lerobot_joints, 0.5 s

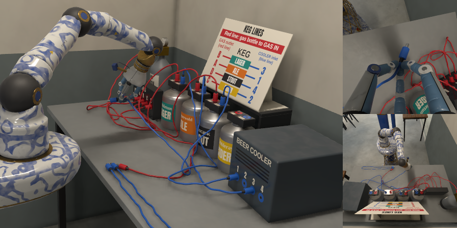R joints -49 57 -41 69 59 85 -44, 498 352 942, -32 34 -88, 70 71 1, 2, tips 0 -11 147, 8 7 145, -3 3 147. Torso joints 544. Base. Camera -122 -1206 1478, 45 83 -33, 89 -46 6
{"j1.pos": -48.6, "j2.pos": 57.0, "j3.pos": -40.9, "j4.pos": 68.5, "j5.pos": 58.6, "j6.pos": 84.9, "j7.pos": -43.8, "grip.pos": 1, "thumb_x.pos": 0.0, "thumb_y.pos": -11.2, "thumb_z.pos": 146.8, "index_x.pos": 8.2, "index_y.pos": 6.6, "index_z.pos": 145.3, "middle_x.pos": -3.3, "middle_y.pos": 3.1, "middle_z.pos": 146.6, "t1.pos": 544.2, "forward.pos": 0.0, "left.pos": 0.0, "turn_left.pos": 0.0}

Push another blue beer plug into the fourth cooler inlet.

{"j1.pos": -54.7, "j2.pos": 36.2, "j3.pos": -49.0, "j4.pos": 93.9, "j5.pos": 64.4, "j6.pos": 77.4, "j7.pos": -27.9, "grip.pos": 0, "thumb_x.pos": 0.0, "thumb_y.pos": -1.0, "thumb_z.pos": 141.7, "index_x.pos": 1.9, "index_y.pos": 1.4, "index_z.pos": 141.0, "middle_x.pos": 6.2, "middle_y.pos": -4.2, "middle_z.pos": 140.3, "t1.pos": 543.4, "forward.pos": 0.0, "left.pos": -0.2, "turn_left.pos": 0.0}
